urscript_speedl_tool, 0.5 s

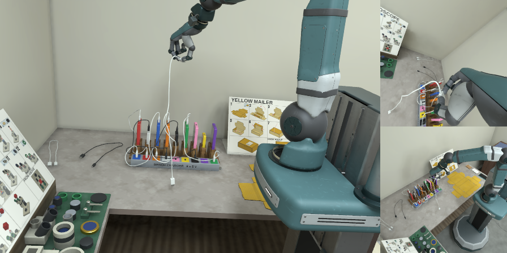R -11 196 1101, 11 99 4, -77 6 63, 2, tips 19 33 107, 19 57 108, 7 45 63. Base. Camera 707, 4 37 93, 100 -10 0

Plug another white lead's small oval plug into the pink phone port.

speedl(in_tool([0.000, 0.000, 0.000, 0.00, 0.00, 0.00]), a=5)
rq_move(254)
set_thumb([0.000, 0.000, 0.000])
set_index([0.000, 0.000, 0.000])
set_middle([0.000, 0.000, 0.000])
set_base([0.000, 0.000, 0.000])
